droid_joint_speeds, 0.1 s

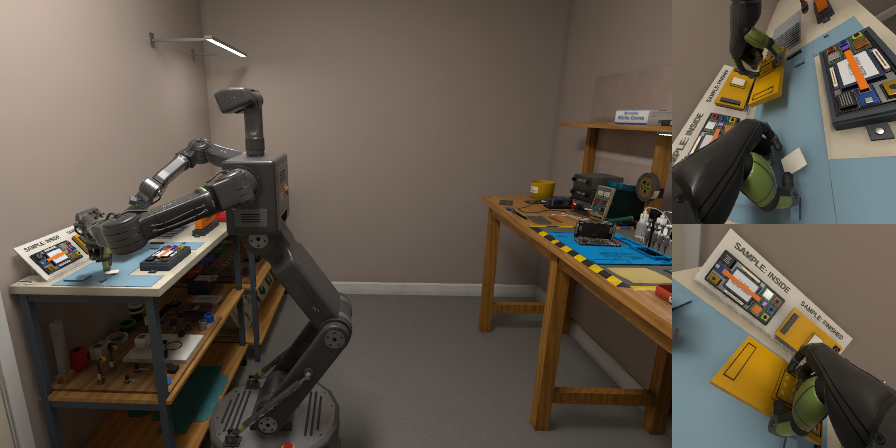R joints 105 24 -118 100 -121 60 -89, 547 -74 62, 0 0 -100, 100 -2 0, 28, tips 16 18 107, 16 77 108, 6 44 63, -10 42 56, -22 42 51. L joints 71 46 -79 94 91 -53 -23, 509 135 21, -1 0 -100, -42 91 0, 20, tips 17 -22 106, 17 -71 108, 6 -44 74, -10 -40 66, -21 -39 60. Torso joints 429. Base. Camera -300 1425 518, 4 -97 -25, -100 -4 -1

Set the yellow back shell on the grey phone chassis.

[0.18, -0.13, 0.01, 0.76, -0.09, 0.44, 0.74, 0.87, 0.000, 0.000, 0.000, 0.000, 0.000, 0.000, 0.000, 0.000, 0.000, 0.000, 0.000, 0.000, 0.000, 0.000, 0.000, -0.04, -0.03, -0.01, -0.07, 0.00, 0.03, -0.05, 0.79, 0.000, 0.000, 0.000, 0.000, 0.000, 0.000, 0.000, 0.000, 0.000, 0.000, 0.000, 0.000, 0.000, 0.000, 0.000, -0.003, 0.000, 0.000, 0.00]
